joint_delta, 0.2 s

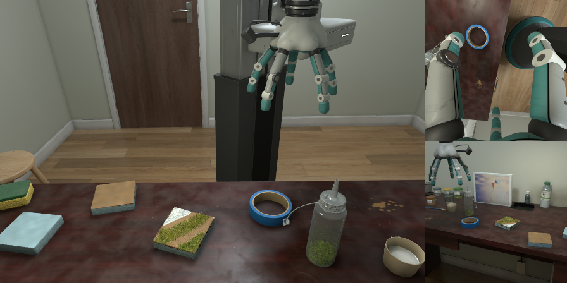R joints 58 10 129 0 41 -148, 271 -333 1002, 0 0 -100, 0 100 0, 158, tips 0 -90 147, 85 -28 147, 53 73 147, -53 73 147, -85 -28 147. Torso joints 727. Camera 575 -852 1208, -64 60 -48, 70 72 -2

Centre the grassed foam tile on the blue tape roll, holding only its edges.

R500501499500500500500
